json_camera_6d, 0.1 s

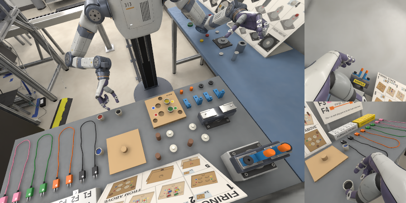R -211 16 727, 60 76 26, -69 65 -31, 27, tips 15 17 124, 15 76 126, 6 43 74, -10 41 65, -22 39 60. L 361 -272 548, -54 82 -21, -62 -22 75, 96, tips 15 12 123, 21 -106 124, 4 -106 125, -13 -107 122, -28 -104 102. Base. Camera 665, -13 -53 -84
{"right": {"position": [-0.211, 0.016, 0.727], "rotation": [0.402, -0.006, -0.916, -0.690, 0.655, -0.307], "gripper": 0.027, "thumb": [0.015, 0.017, 0.124], "index": [0.015, 0.076, 0.126], "middle": [0.006, 0.043, 0.074], "ring": [-0.010, 0.041, 0.065], "little": [-0.022, 0.039, 0.060]}, "left": {"position": [0.361, -0.272, 0.548], "rotation": [-0.570, -0.536, -0.623, -0.619, -0.218, 0.755], "gripper": 0.096, "thumb": [0.015, 0.012, 0.123], "index": [0.021, -0.106, 0.124], "middle": [0.004, -0.106, 0.125], "ring": [-0.013, -0.107, 0.122], "little": [-0.028, -0.104, 0.102]}, "base": [0.000, 0.000, 0.000]}

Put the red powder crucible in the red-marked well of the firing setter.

{"right": {"position": [-0.270, 0.023, 0.730], "rotation": [0.376, 0.017, -0.926, -0.727, 0.626, -0.283], "gripper": 0.028, "thumb": [0.015, 0.017, 0.124], "index": [0.015, 0.076, 0.126], "middle": [0.006, 0.043, 0.074], "ring": [-0.010, 0.041, 0.066], "little": [-0.021, 0.039, 0.060]}, "left": {"position": [0.360, -0.272, 0.547], "rotation": [-0.571, -0.535, -0.623, -0.619, -0.218, 0.755], "gripper": 0.096, "thumb": [0.015, 0.012, 0.123], "index": [0.021, -0.106, 0.124], "middle": [0.004, -0.106, 0.125], "ring": [-0.013, -0.107, 0.122], "little": [-0.028, -0.104, 0.102]}, "base": [0.000, 0.000, 0.000]}
